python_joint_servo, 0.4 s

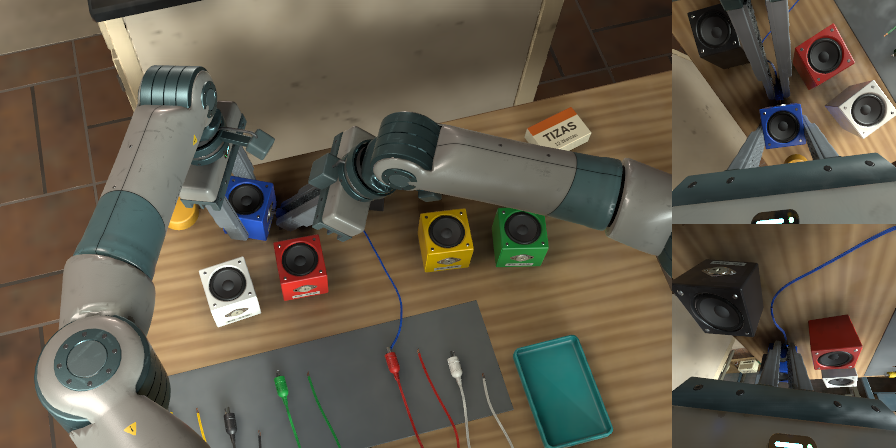R joints 71 1 -79 65 70 -57 -2, 732 205 34, 24 51 -82, -90 44 1, 13. L joints 81 28 -88 53 -85 83 -92, 760 263 26, -8 -16 -98, -90 44 0, 60. Torso joints 732. Camera 190 253 1110, 43 -9 -90, -24 -97 -2
right.servo_j([1.238, 0.011, -1.371, 1.129, 1.216, -0.990, -0.043])
right.gripper.move(0.013)
left.servo_j([1.413, 0.497, -1.540, 0.932, -1.481, 1.451, -1.607])
left.gripper.move(0.060)
torso.move(0.732)

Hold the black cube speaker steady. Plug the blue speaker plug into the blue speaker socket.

right.servo_j([1.240, -0.024, -1.366, 1.072, 1.223, -0.983, -0.068])
right.gripper.move(0.000)
left.servo_j([1.413, 0.498, -1.541, 0.936, -1.481, 1.449, -1.602])
left.gripper.move(0.049)
